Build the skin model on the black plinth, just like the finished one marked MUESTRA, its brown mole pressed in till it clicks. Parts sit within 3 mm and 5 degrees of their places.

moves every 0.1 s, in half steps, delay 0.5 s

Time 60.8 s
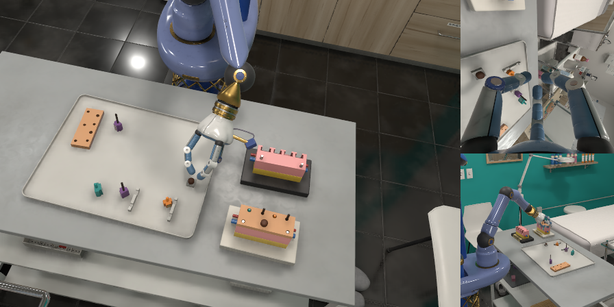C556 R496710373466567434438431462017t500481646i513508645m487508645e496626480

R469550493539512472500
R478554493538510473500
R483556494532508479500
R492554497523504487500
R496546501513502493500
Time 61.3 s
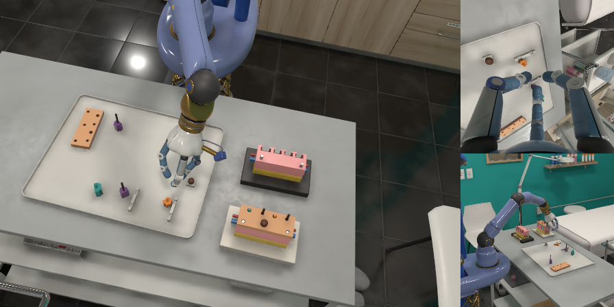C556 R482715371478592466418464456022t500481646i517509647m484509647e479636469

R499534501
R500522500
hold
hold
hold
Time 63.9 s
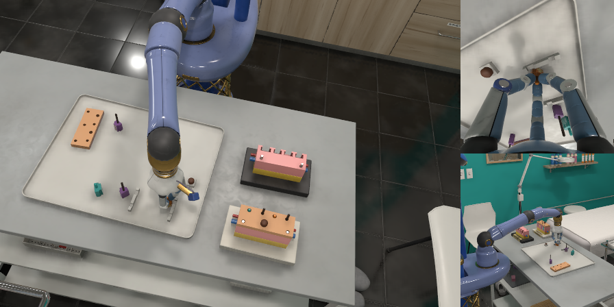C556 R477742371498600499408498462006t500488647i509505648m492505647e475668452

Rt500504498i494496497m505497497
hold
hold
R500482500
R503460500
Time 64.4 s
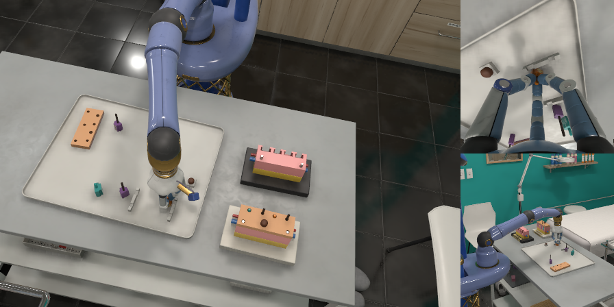C556 R477742371498600499408498462003t500489646i508505647m493504646e475668452

R508440503500494500500
R515428508500484500500
R535418514500466500500
R553416522501448499500
R566430527503432500500e512458516
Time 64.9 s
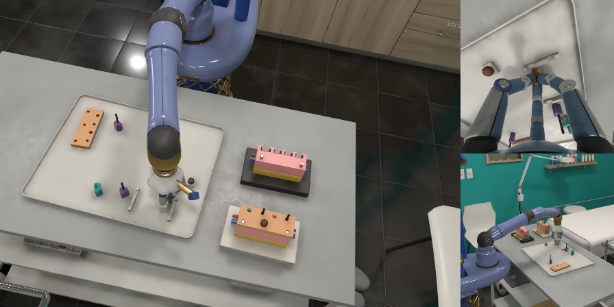C556 R477740371498600499408498462004t500489647i508505647m493504646e475668452

R571448527503424500500t500506497i493495496m506496497
R573466528503422500500t500507497i493494495m507496496
R577474530501422499500i492494495
R577480530501422499500
R577486530501422499500
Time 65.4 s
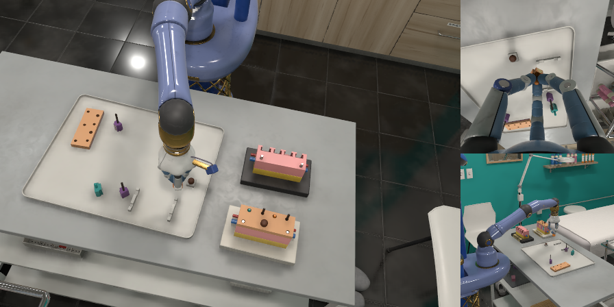C556 R486720374499600498423498436004t500489647i508505647m493504646e478658456

R577492530501422499500
R580494530501422499500
R578496531501424499500
R577500530501424499500e516504499
R578500528499422499500
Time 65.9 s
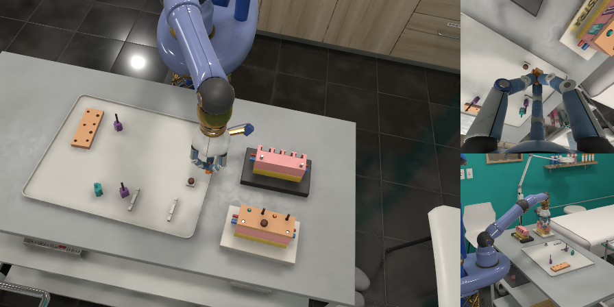C556 R506712381499600498484498401003t500489647i508505647m493504646e482649460

R578500528499422499500
R581498531500422497500
R584502534501424499500
R591502536500432500500
R595504535499442499500
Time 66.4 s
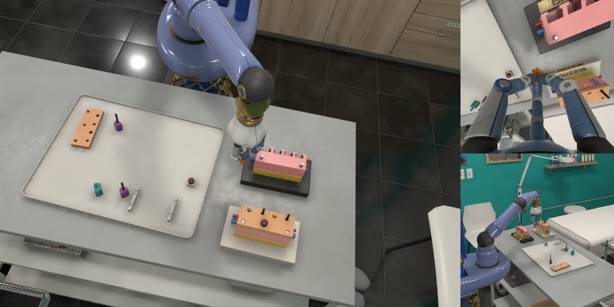C556 R526711389500600499553499415003t500489647i508505647m493504646e487646461

R582510530499460499500
R561518522499478499500
R535528514500490500500
R511532506
R500522500
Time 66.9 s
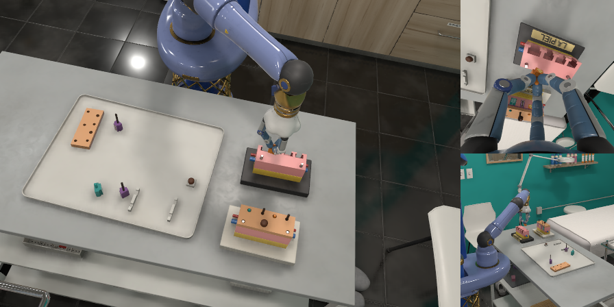C556 R549712397501600499594498466003t500489647i508505647m493504646e496648460

Rt500507496i493493495m507495496
hold
hold
R499502501
R499504501501502501500
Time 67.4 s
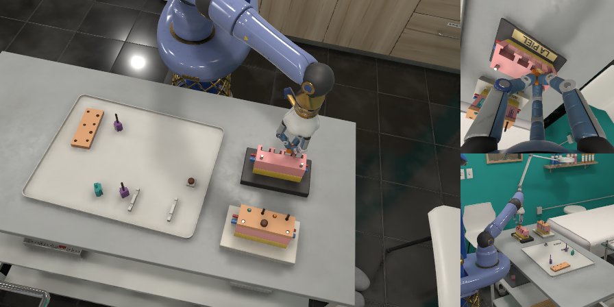C556 R561718401501600499598498482003t500489647i508505647m493504646e503651460

R500506500
R501506501503502503500
R501506501
R500506500
hold
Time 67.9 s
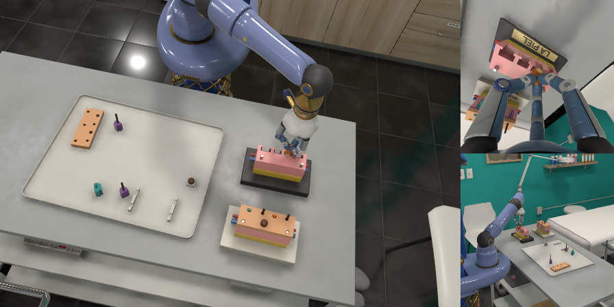C556 R560719401502600499598498481003t500489646i508504647m493504646e503651460

R499502501
R500504500
R500504500
R500504500e496508496
R500506500
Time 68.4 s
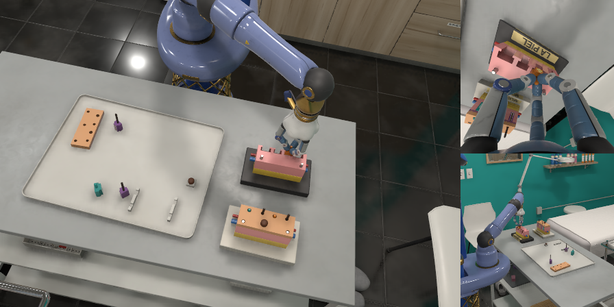C556 R560720401500600501598500480003t500489646i508504647m493504646e504653459

R500510500
R500510500
R500510500
R500510500m506496497
R500510500
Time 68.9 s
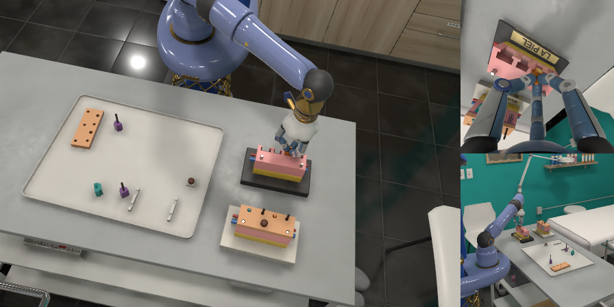C556 R561721401500600501598500480003t500489646i508504647m493504646e504654459

R500510500
hold
R499502501
R500500500
hold
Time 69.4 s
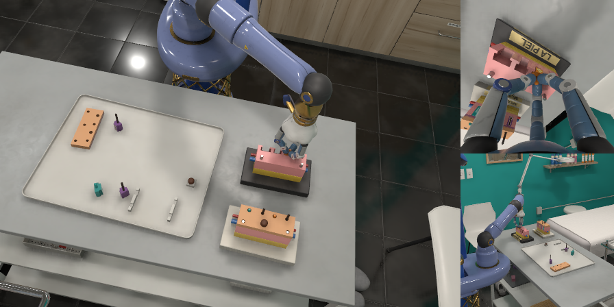C556 R561724401500600501598500480003t500489646i508504647m493504647e504655458

R500500500
hold
hold
hold
Rt500505498i496496498m504497498
Rt500501500i499499500m501500500
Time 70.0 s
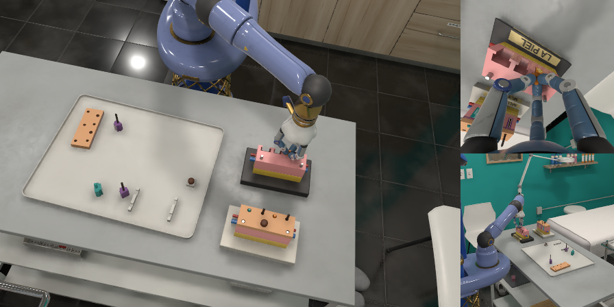C556 R561725401500600501598500480003t500489646i508504647m493504647e504655458

Rt500499500i501500500m499500500
Rt500498500i501501500m499501500
Rt500498499i502501499m498501499
Rt500497500i502501500m497501500
Rt500497500i503502500m497502500
Rt500498500i504502500m495503500
Ri503502500
hold
R500492500m499501500
R500476500
R493464498t500497500i502502500m498502500
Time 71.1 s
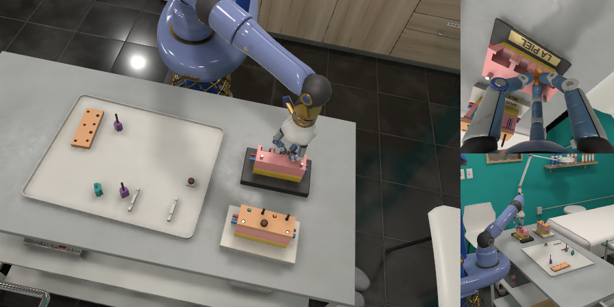C556 R561725401500600501598500480012t500484647i512506647m489506647e504655458

R476460489497500503500
R451466477488502505500
R425480466471506510500
R404492458455512517500m499500500
R397498456443518523500
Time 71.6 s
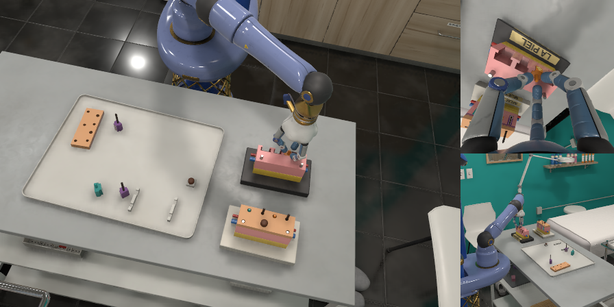C556 R561722401500600501598500480016t500484646i514508647m486508646e504655458

R396500455437522529500e481434550
R394502456434528531500e504452543
R395502458437530529500
R395502458441530525500
R390502460453532519500
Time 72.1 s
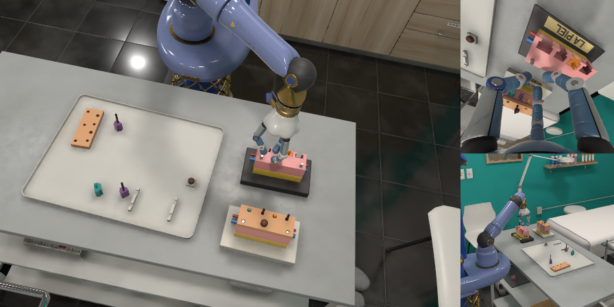C556 R542716392490597477596504473022t500481646i516509647m484510646e495644463

R384502463470534509500
R381500469483532499500
R378498474487532495500e462510486
R378498480493532490500
R375498485501532483500
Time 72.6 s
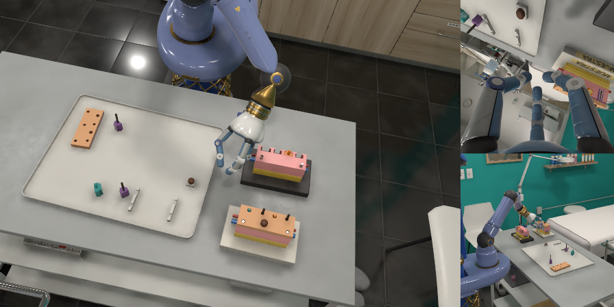C556 R513716380457566439584506447022t500481646i516509647m483510646e496633473

R374498494510532472500
R373496501522532456500
R372496504528532442500e388524500
R372500504531528436500e380548491
R374510502529524437500e387574482
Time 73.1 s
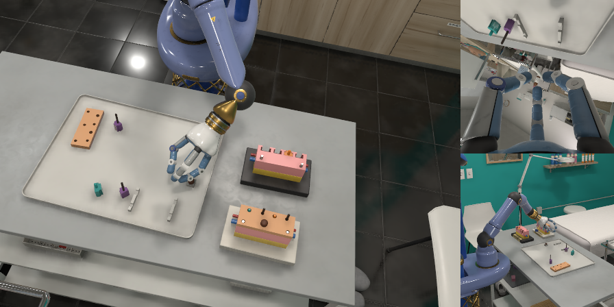C556 R481716374442561446565495424022t500481646i516509647m483510646e489635470

R382522503526518440500
R399536506522512450500
R429548506514506465500
R459554503506504480500
R480548502503502492500
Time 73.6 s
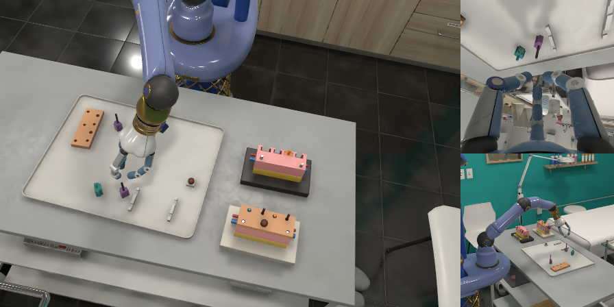C556 R448717376465591477537490408022t500481646i516510647m483510646e465640470

R493536501
hold
hold
hold
hold
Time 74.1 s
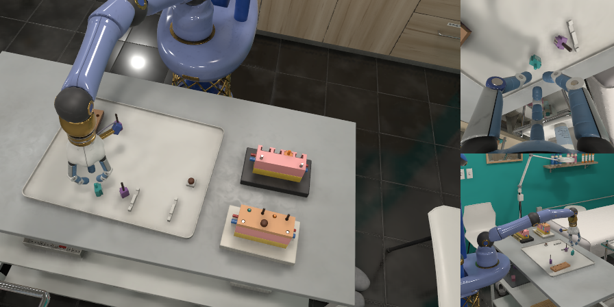C556 R429728378497600491526492404022t500481646i516510647m483510646e450663463

R500506500t500503500i498498500m503498500
R501514501t500503499i495497498m504498498
R501522501501502499500t500501500i498499500m501499500
R503524500t500501500i497499499m502499499
R501524499t500504499i495497498m505497498
R500520500t500499500i499500500m500500501
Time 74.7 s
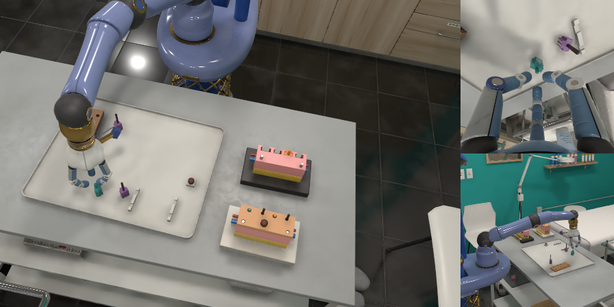C556 R428731378497600491526492404022t500481646i516510647m483510646e449665462

R500516500t500502499i496498498m503498499
R500510500t500499501i503502501m498501502
R500506500
Ri504502502
hold
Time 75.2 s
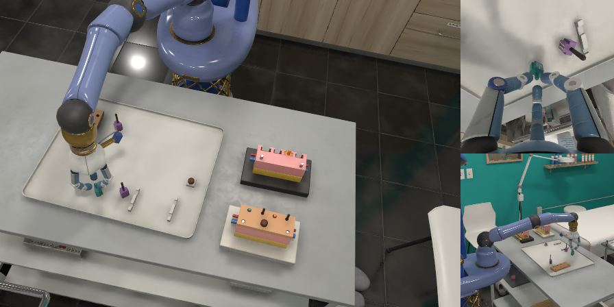C556 R429737378497600492525493403014t500484646i512507646m487508645e448667462

Rt500502500i499499501m502499500
Rt500505500i496497500m504498500
Rm505497500
Rt500505500i495497500m505497500
Rt500505500i495497500m505497500
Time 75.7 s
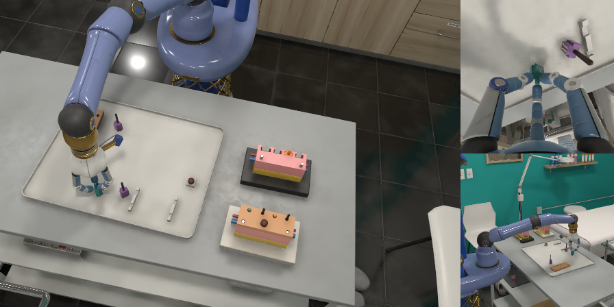C556 R429739378497600492525493403015t500484646i513508646m487507647e448668462

Rt500499500i499500500m505497500
Rt500503498i495497497m504497497
Rt500506496i491495494m508495494
R500500500i492495495m507497495
Rt500505498i494497497m505498497
hold
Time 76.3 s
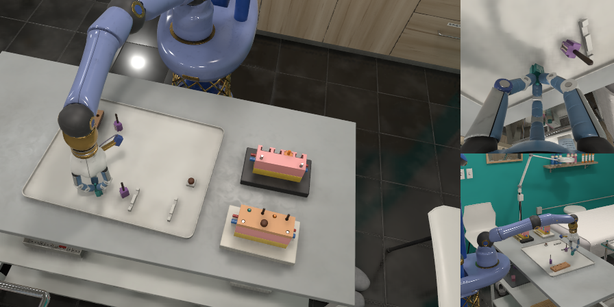C556 R429739378497600492525493403005t500489647i510506648m491505647e448668462

Ri494496497
hold
R500496500
R501480501
R504460504
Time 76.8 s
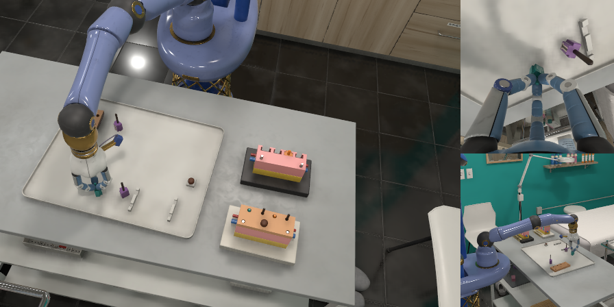C556 R429739378497600492525493403004t500489646i509505647m493504647e448668462

R511440509500498500500
R525428512500496500500i494495496m506497497
R552422518500488500500
R578424523500480500500i493495496e512430530
R601436529503472500500t500506497m506496496e516434532
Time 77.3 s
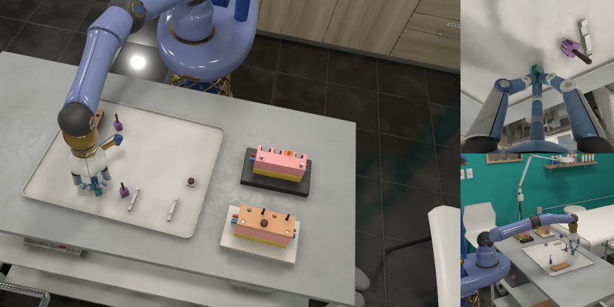C556 R429738378497600492525493403004t500489647i509505647m492504647e448667462

R615452533503466500500i492495495m507496496
R625470532501460499500i492494495
R628480532501456499500
R628488529503454497500
R629494530504456499500
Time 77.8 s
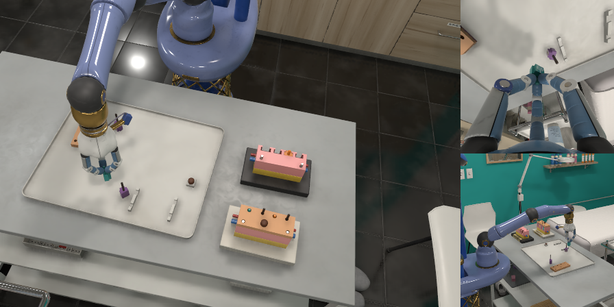C556 R439720381498600491533492406004t500489647i509505647m492504647e450653467

R629498530501456499500e530488497
R629500530501456499500e528492495
R628500529500456497500e534496490
R631500529500456497500e540498487
R628500529499458499500e543502485
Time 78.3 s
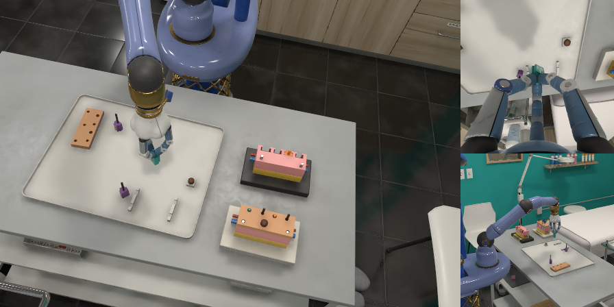C556 R471712389500600492564494424003t500490646i509505647m493504646e457639473

R626500530500462500500
R622502529500468500500
R615502527499476499500
R600502522500484497500
R580504519500492497500
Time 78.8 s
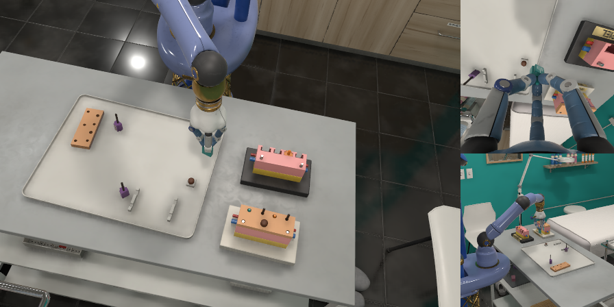C556 R506712396503600493589494455003t500490646i509505647m493504646e467637472

R551514510499496499500
R525520507
R508516503
hold
hold
